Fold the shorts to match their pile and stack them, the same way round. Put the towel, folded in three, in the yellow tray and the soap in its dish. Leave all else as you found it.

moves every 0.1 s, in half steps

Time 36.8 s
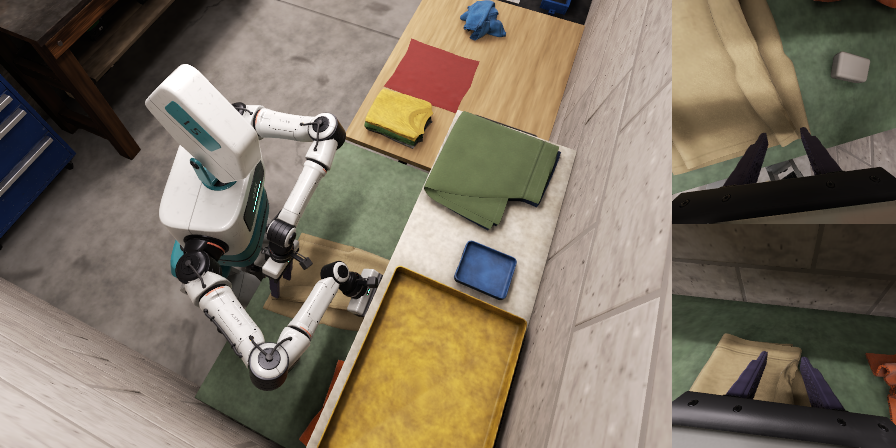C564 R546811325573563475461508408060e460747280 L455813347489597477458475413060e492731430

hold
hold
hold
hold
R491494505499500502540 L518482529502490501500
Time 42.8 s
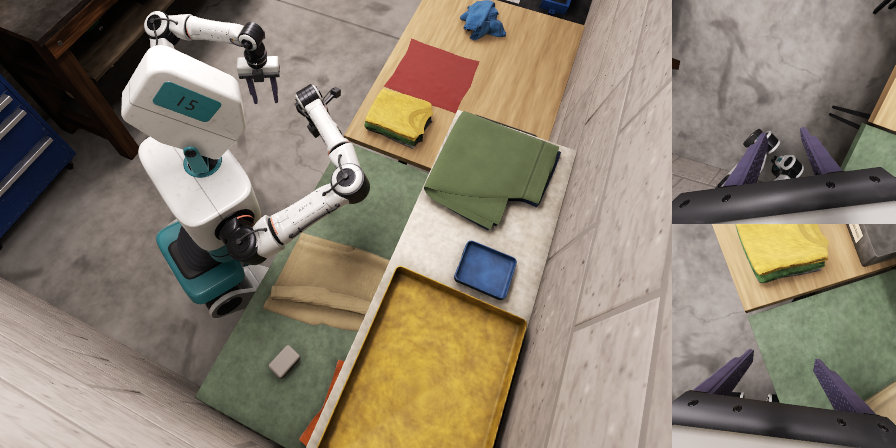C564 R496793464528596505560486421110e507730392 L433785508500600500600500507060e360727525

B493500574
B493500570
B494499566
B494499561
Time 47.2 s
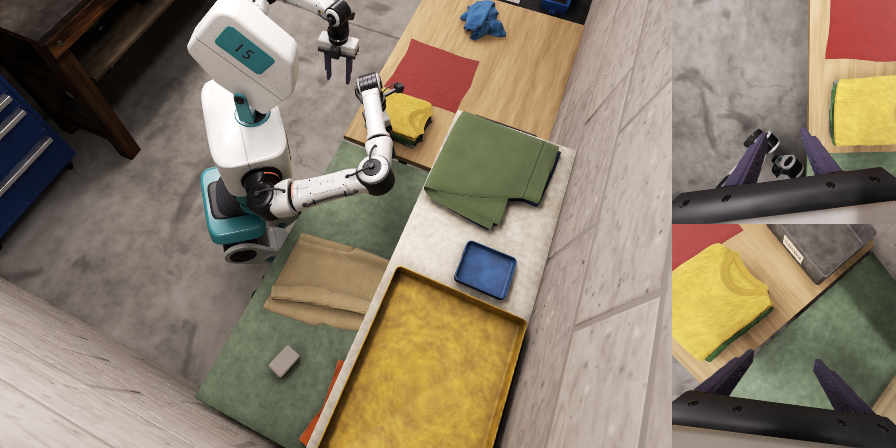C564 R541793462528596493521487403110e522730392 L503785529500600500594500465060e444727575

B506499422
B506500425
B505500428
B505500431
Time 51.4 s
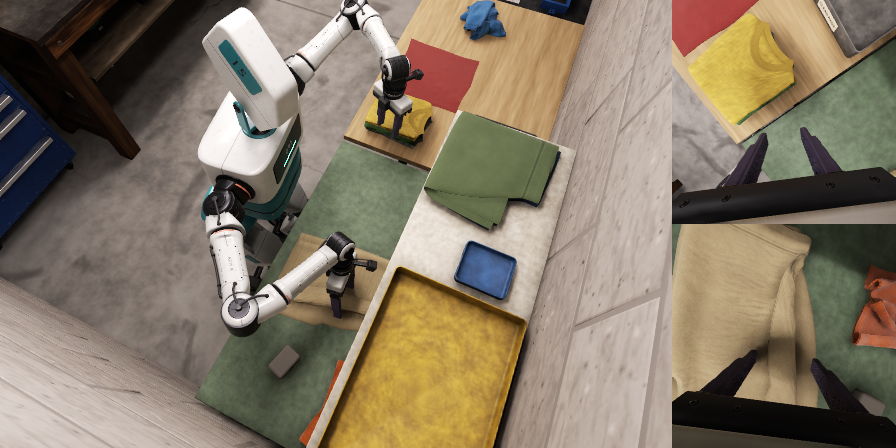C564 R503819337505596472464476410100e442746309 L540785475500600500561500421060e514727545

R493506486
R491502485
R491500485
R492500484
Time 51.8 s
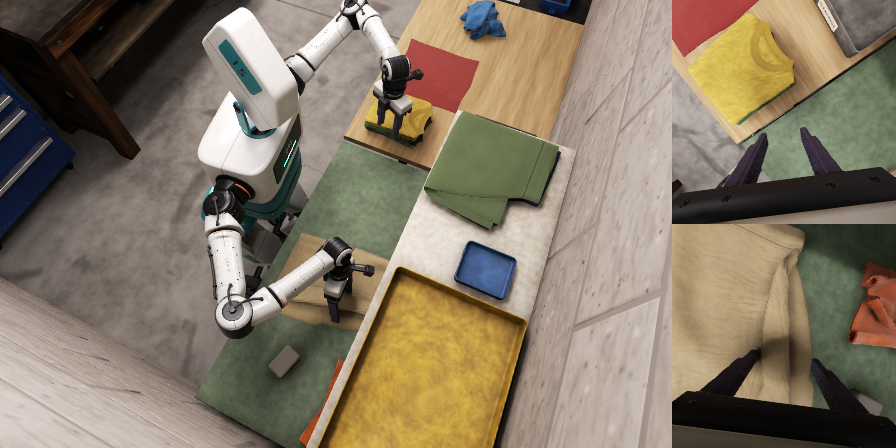C564 R501820334505596473464476410100e438747308 L540785475500600500561500421060e514727545

R492500484
R493500486
R493500486
R492500484
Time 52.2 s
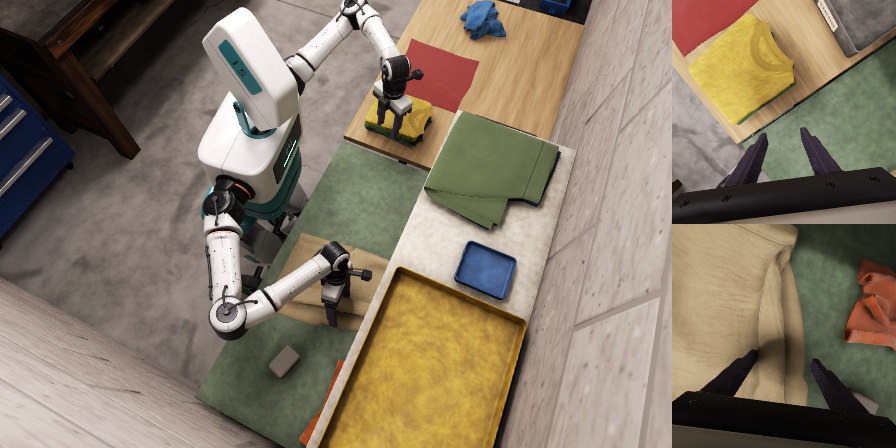C564 R500820331505596473464476410100e434748307 L540785475500600500561500421060e514727545

R490500483
R488498482
R488496482
R489496485
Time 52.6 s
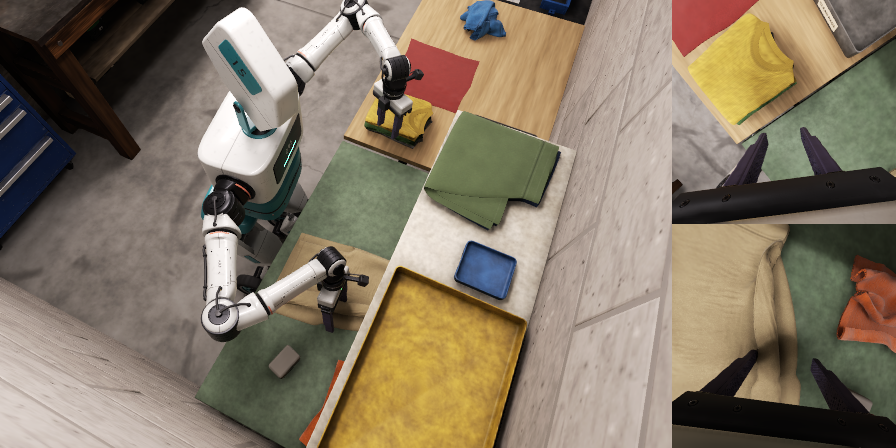C564 R497819327505596472464476410100e430749307 L540785475500600500561500421060e514727545

R493498491
hold
hold
hold
R496498494
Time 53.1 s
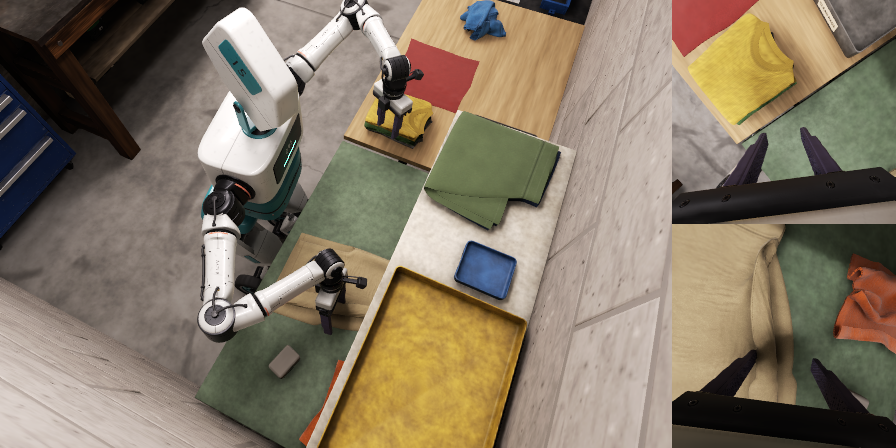C564 R496819325505596472464476410100e428749306 L540785475500600500561500421060e514727545

R490498487
R487496484
R487496484
R489496485502500501500
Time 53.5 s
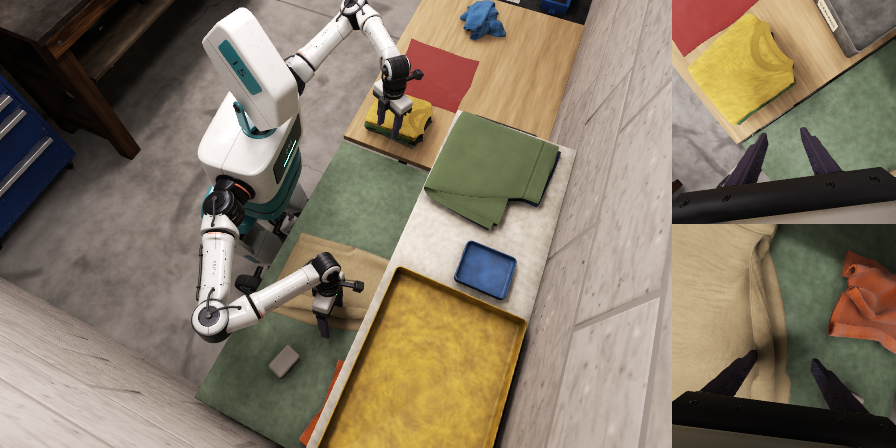C564 R494818322505596472464476410100e424749306 L540785475500600500561500421060e514727545

R487498484
R485498483
R485498483
R485498483
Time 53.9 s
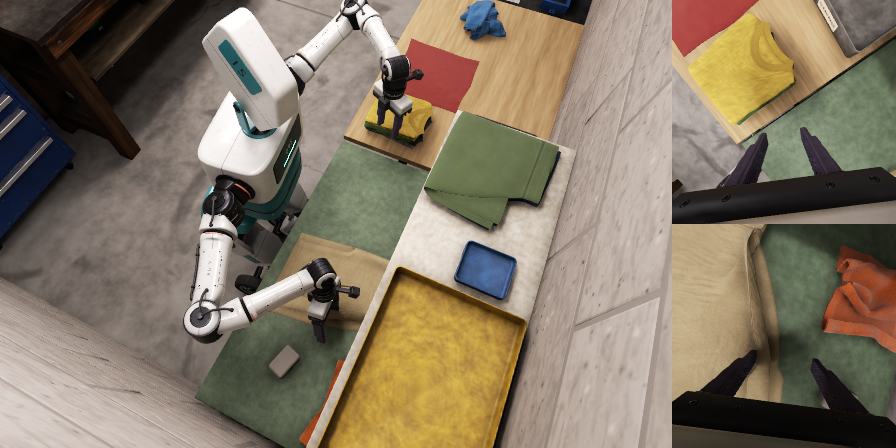C564 R491818319505596473464477410100e419750306 L540785475500600500561500421060e514727545

R483498482
R483498482
R483498482
R482498480
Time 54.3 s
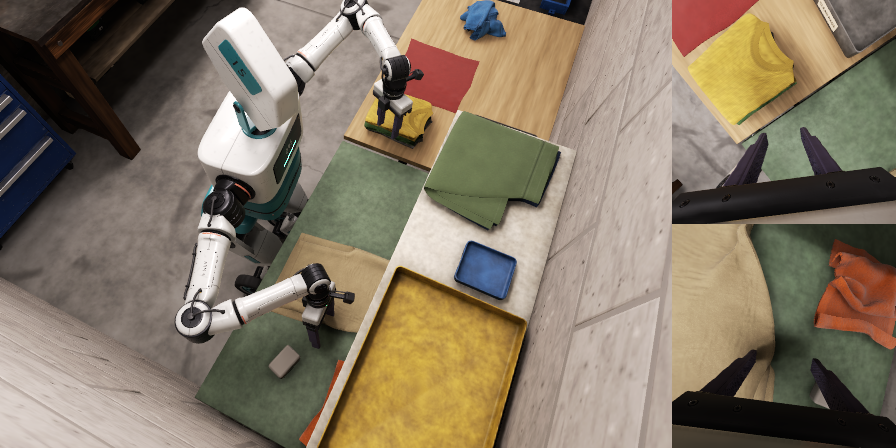C564 R487818315505596473464477410100e414752306 L540785475500600500561500421060e514727545

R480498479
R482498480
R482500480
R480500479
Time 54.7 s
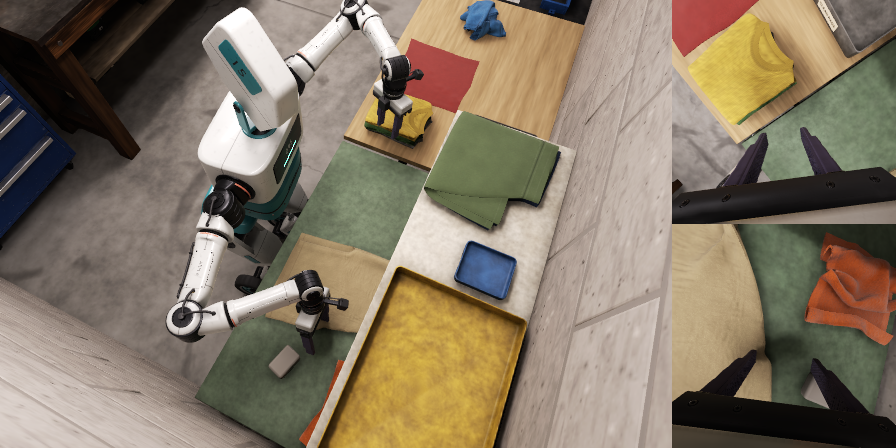C564 R483817310505596473464476410100e408753307 L540785475500600500561500421060e514727545

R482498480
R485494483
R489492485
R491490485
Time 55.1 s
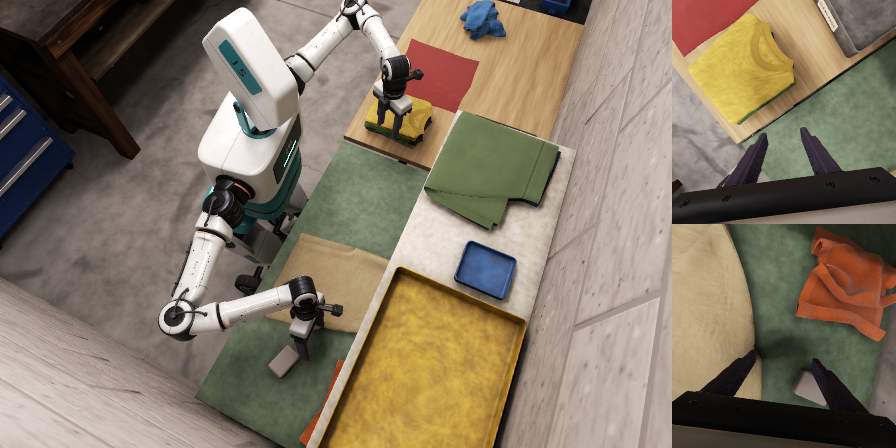C564 R480816306504596473464476410100e404754308 L540785475500600500561500421060e514727545

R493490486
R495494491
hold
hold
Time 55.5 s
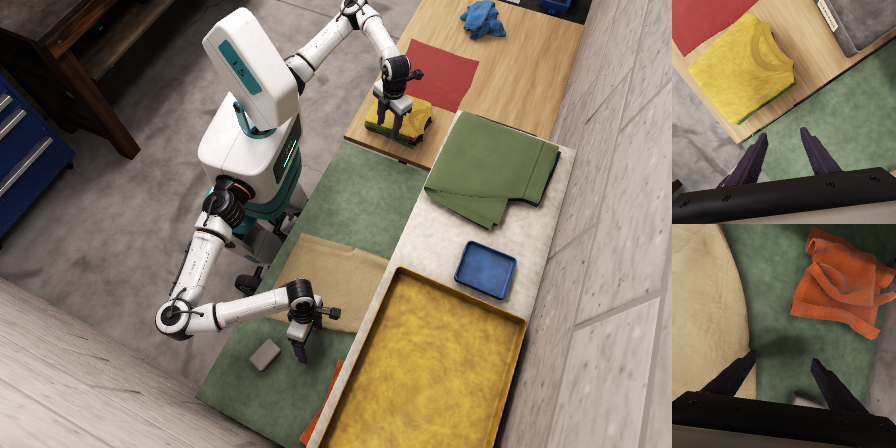C564 R479815304504596473464477410100e402754308 L540785475500600500561500421060e514727545

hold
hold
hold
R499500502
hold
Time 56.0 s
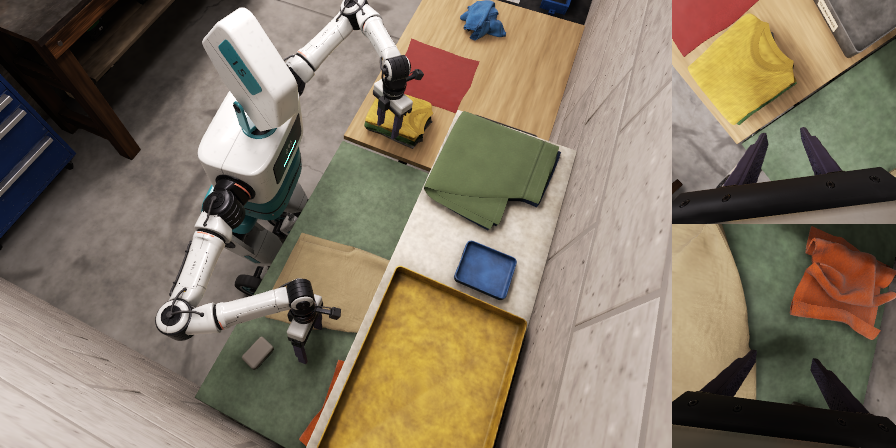C564 R479815305504596473464476410100e402754308 L540785475500600500561500421060e514727545

hold
hold
R506492507503512499460 L491506468497496501500
R509484515507524499500 L481514436497492503500
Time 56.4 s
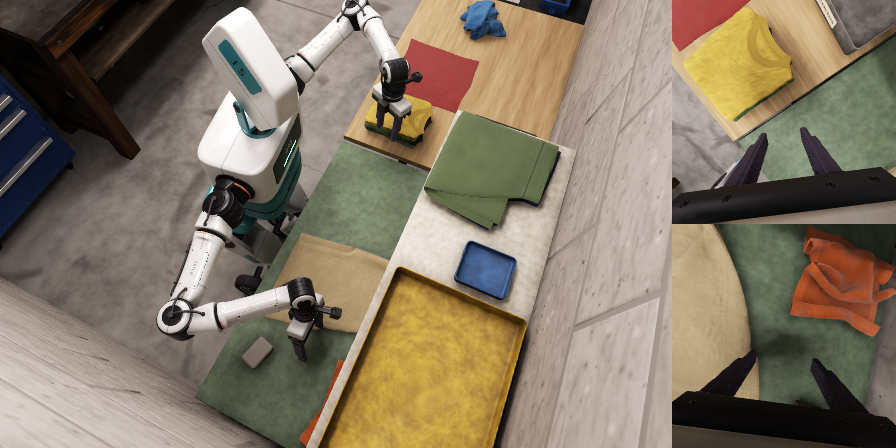C564 R479813306503597474459478412098e403754308 L539786470500600499563499422060e515726543

R511482515510528497500 L480518423497490503500
R509482515510530497500 L479516424497490503500
R509482515510530497500 L478514426495492502500e522484446
R511482515510528497500 L479516424495492502500e519482443
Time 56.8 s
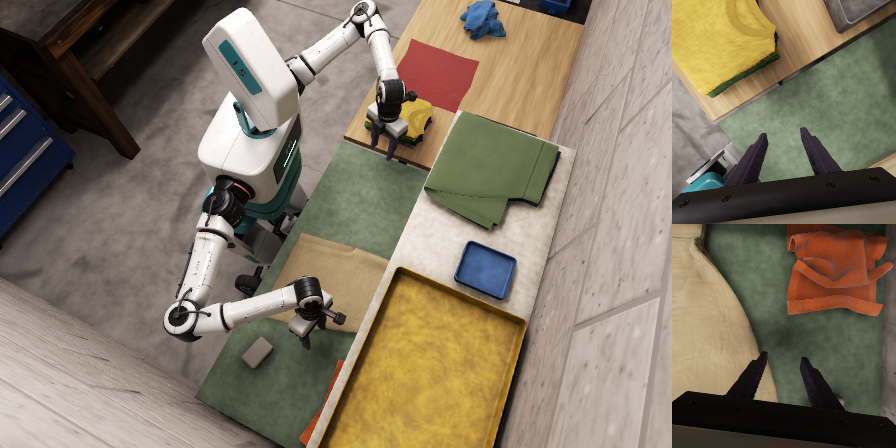C564 R482810309500598481439485422060e408752307 L535790453498600497568499427060e521723531

R511482515509528499500 L479516424495490502500
R511484515509528499500 L479516424495490502500
R508492516509528499500 L479516424495492502500
R508502516510530497500e508490501 L478516426497492503500
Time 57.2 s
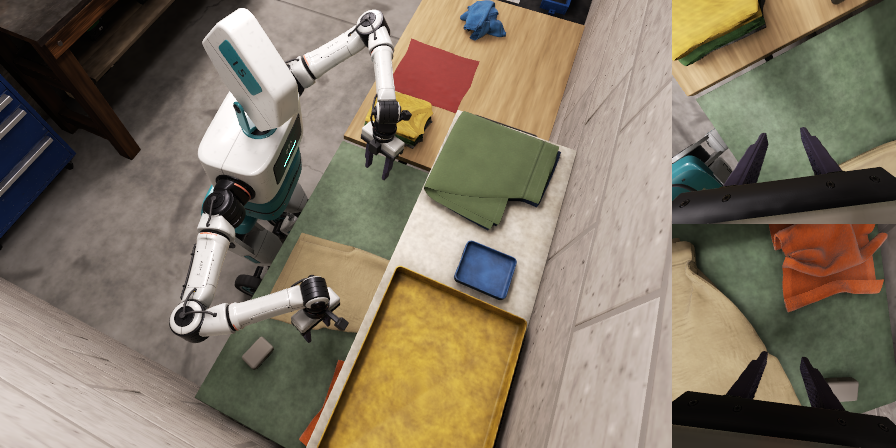C564 R484807313497599488424490436060e412751306 L530794437496600494573498432060e526721517

R509508515510532497500 L480514427494490504500
R509506515507530499500 L479514424494490504500
R508508516507530499500 L479516424495492502500e505496435
R509508515510532497500 L479516424495492502500
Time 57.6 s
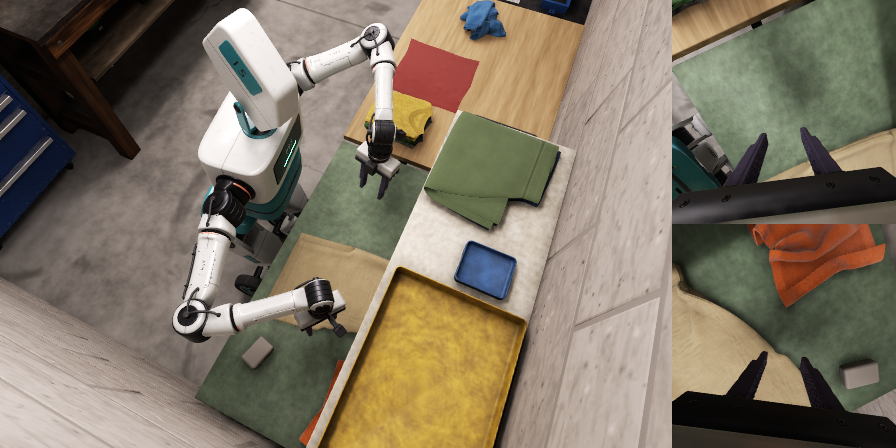C564 R486809316497600495410495456060e414750306 L525797420494599490578498437060e528720503

R508508516510532497500 L481516425495490502500
R510506517509530499500 L481516425495490502500
R509506515509530499500 L479514424495492502500
R509506515508530497500 L478516426495492502500
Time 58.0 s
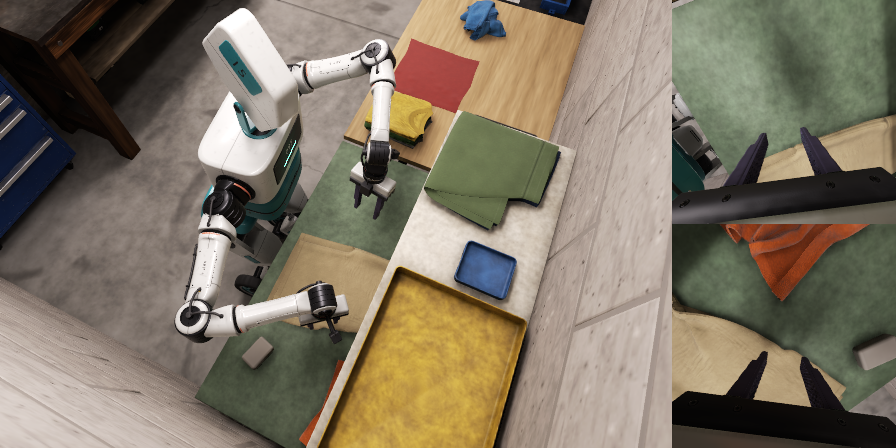C564 R488810319498600503402498478060e415750306 L521800403493599487582498443060e528722488

R508506516508530497500 L478516426495490502500
R510506517509530499500 L480516427495490502500e489508437
R511508515509530499500 L484520438497492503500e488508445
R511508515510530497500 L488524450497492501500e490514455
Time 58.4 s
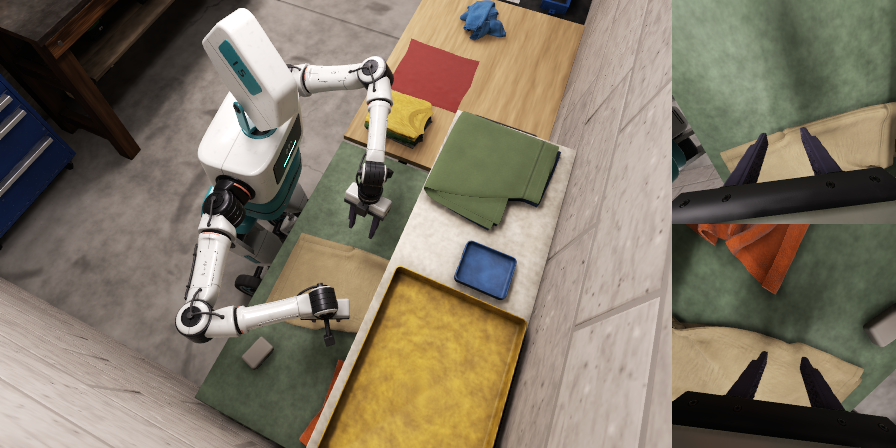C564 R490812323500600510400500501060e416750306 L517805389492598485586499449060e526724474

R509506515510532497500 L491524453497492501500e492518460
R509506515509532499500 L491524453497492501500
R511508515509530499500 L491526453497490501500
R511506515507530499500 L488526454497490501500
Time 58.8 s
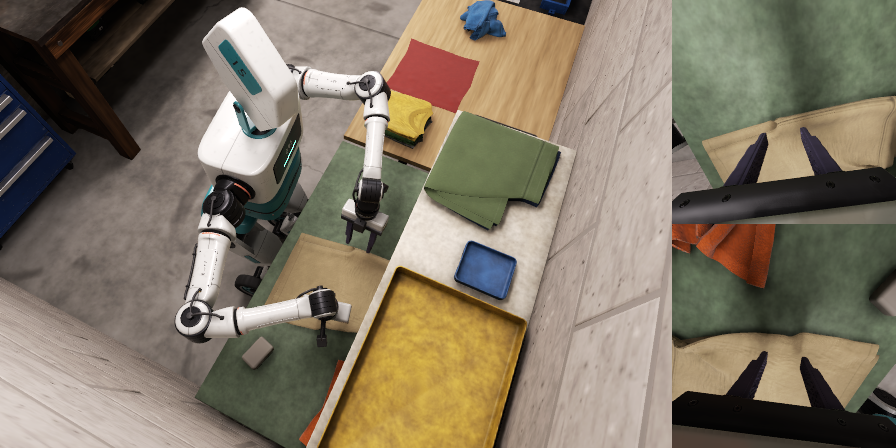C564 R492813326504599516403500525060e415750306 L515810379492598483589499455060e524729465

R511506515508530497500 L488524454497492501500
R510506513508528497500 L491526458497494501500
R506514507504518500500 L495524474497496501500
R503520503502506501500 L497522490
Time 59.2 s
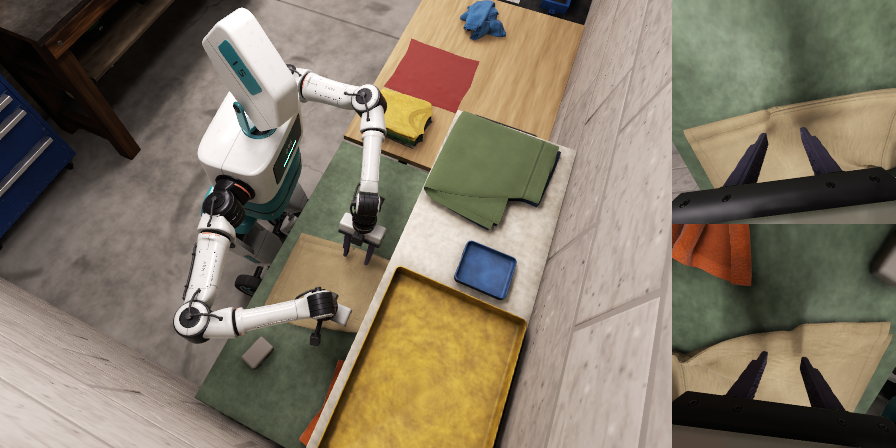C564 R494816328508598519409499541060e414751306 L513816371492598481591500459060e521733458

R501522503 L500520500
R500522500 L500522500500500500500
R498522499 L500522500
R498522499 L500520500
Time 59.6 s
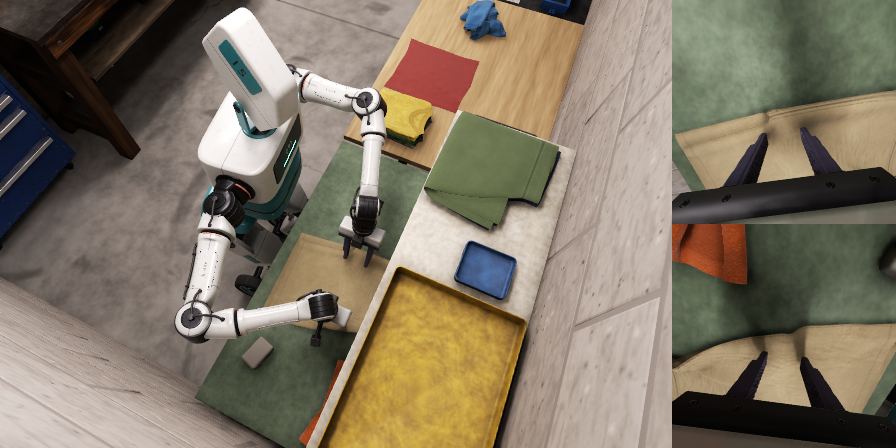C564 R494820329508598519409499541060e414752306 L513820371492598481591500459060e522736457

L500512500
R500504500
hold
hold
R500504500 L500502500
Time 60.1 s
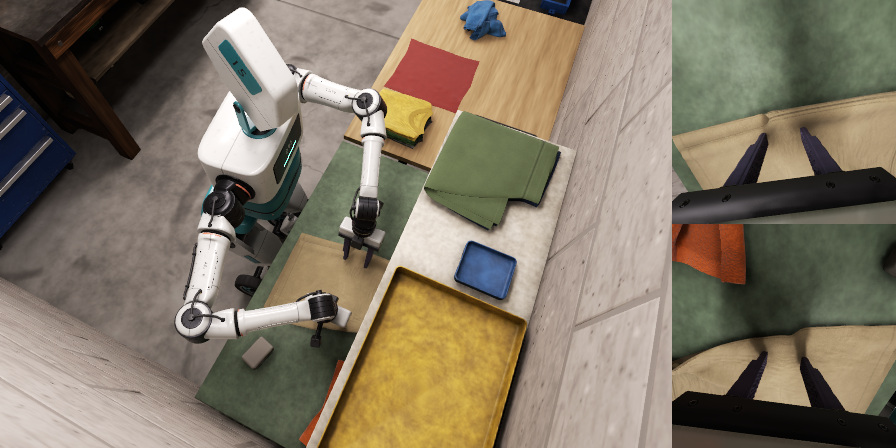C564 R494822329508598519409500541060e414752306 L513821371492598481591500459060e522737457

R500510500 L500506500
R500514500 L500508500
R500516500 L500506500
R500514500 L500504500
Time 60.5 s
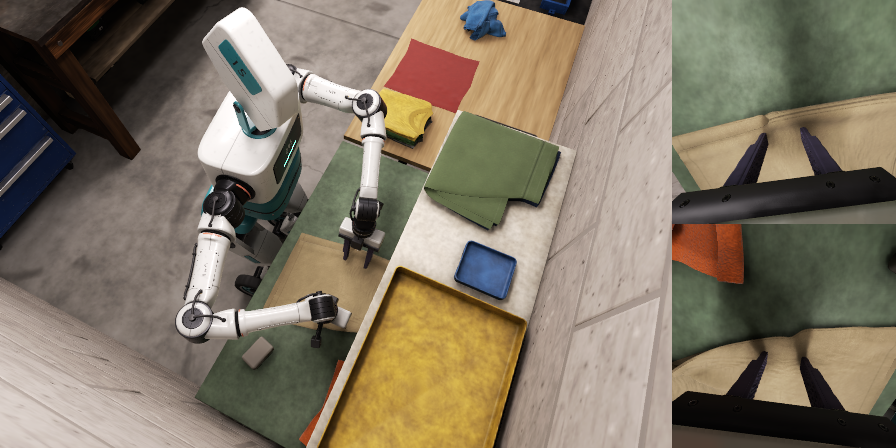C564 R494824329508598519409500541060e414753306 L513823371492598481591500459060e522737457

R500514500 L500504500
R500512500 L500506500
R500510500
R500508500 L503504499
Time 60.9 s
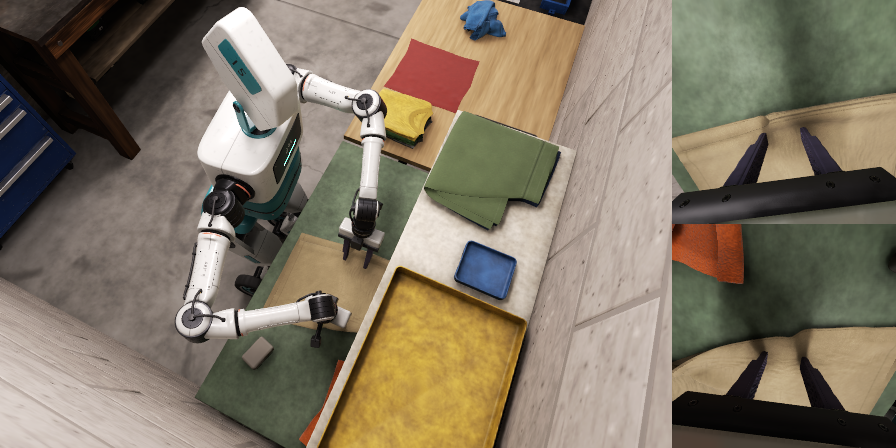C564 R494824329508598519409500541060e414753306 L513823371492598481591500459060e522738457

hold
L500504500
L500506500
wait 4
L500506500
hold
hold
hold
R500508500502500501494 L500506500500500500494
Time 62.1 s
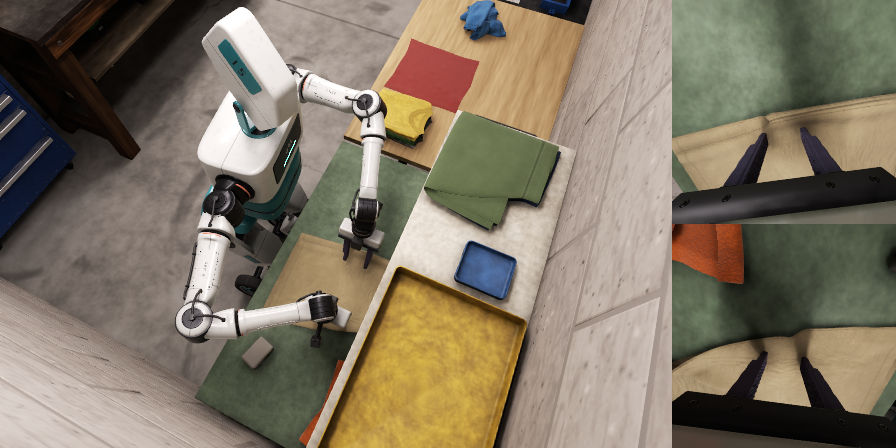C564 R494824329508598519409500541060e414753306 L513824371492598481591499459060e522738457

hold
hold
hold
R500508500500500500500
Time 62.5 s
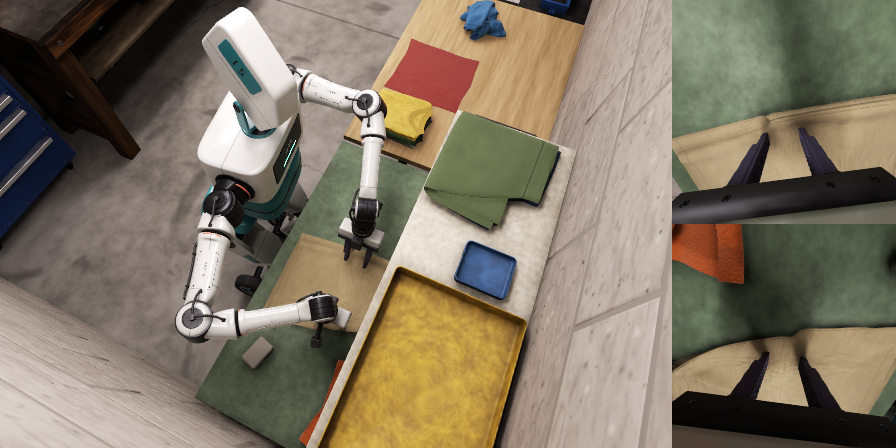C564 R494824329509598519409500541054e414753306 L513824371492598481591499459054e522738457

hold
R497510501500500500493 L502508501502500501493
hold
R498508499 L500506500
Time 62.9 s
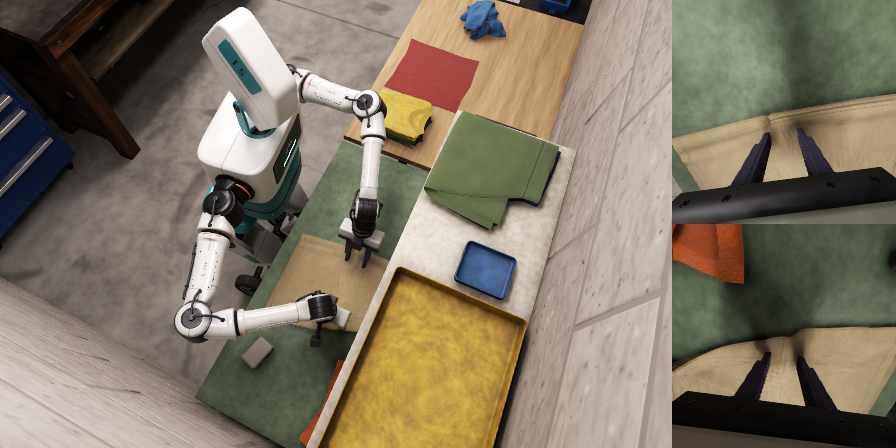C564 R494824329509598519409501541047e414753306 L513824371492598481591500459048e522738457

R498508499501500503500
R498510499501500503494 L500508500500500500494
hold
R498508499 L500506500
hold
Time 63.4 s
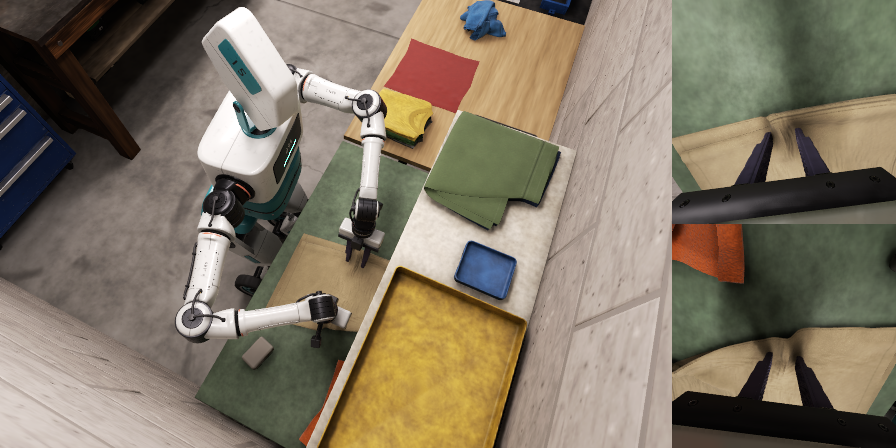C564 R494824329509598519409500541042e414753306 L513824371492598481591499459042e522738457

R500508500500500500494 L500508500502500501494
hold
hold
R498510499
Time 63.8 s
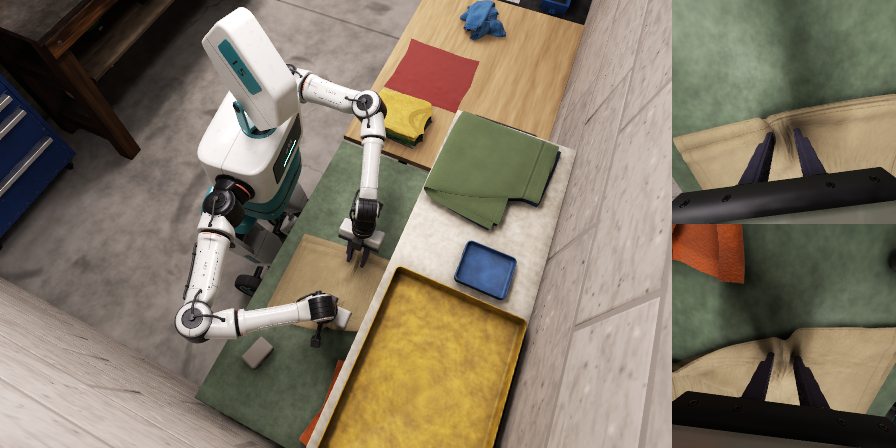C564 R494824329509598519409500541036e414753306 L513824371492598481591500459036e522738456

R498510499501500503493 L500508500500500500494
hold
hold
R498508499500500500500
